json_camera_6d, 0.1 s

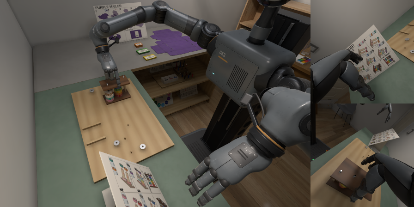R -218 -127 838, -7 69 72, 46 66 -59, 66, tips 17 -9 123, 29 102 125, 6 45 70, -13 41 62. L 138 173 390, -5 70 71, 90 -28 34, 96, tips 17 13 122, 29 -106 123, 6 -107 125, -18 -107 121. Base. Camera 660, 5 -70 -71
{"right": {"position": [-0.218, -0.127, 0.838], "rotation": [0.884, -0.290, 0.367, 0.463, 0.658, -0.594], "gripper": 0.066, "thumb": [0.017, -0.009, 0.123], "index": [0.029, 0.102, 0.125], "middle": [0.006, 0.045, 0.070], "ring": [-0.013, 0.041, 0.062]}, "left": {"position": [0.138, 0.173, 0.390], "rotation": [-0.439, -0.654, 0.616, 0.897, -0.280, 0.342], "gripper": 0.096, "thumb": [0.017, 0.013, 0.122], "index": [0.029, -0.106, 0.123], "middle": [0.006, -0.107, 0.125], "ring": [-0.018, -0.107, 0.121]}, "base": [0.000, 0.000, 0.000]}

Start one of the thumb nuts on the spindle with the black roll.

{"right": {"position": [-0.217, -0.143, 0.822], "rotation": [0.884, -0.292, 0.365, 0.463, 0.658, -0.594], "gripper": 0.066, "thumb": [0.017, -0.009, 0.123], "index": [0.029, 0.102, 0.125], "middle": [0.006, 0.044, 0.074], "ring": [-0.013, 0.040, 0.066]}, "left": {"position": [0.138, 0.173, 0.390], "rotation": [-0.439, -0.654, 0.616, 0.897, -0.280, 0.342], "gripper": 0.096, "thumb": [0.017, 0.013, 0.122], "index": [0.029, -0.106, 0.123], "middle": [0.006, -0.107, 0.125], "ring": [-0.018, -0.107, 0.121]}, "base": [0.000, 0.000, 0.000]}
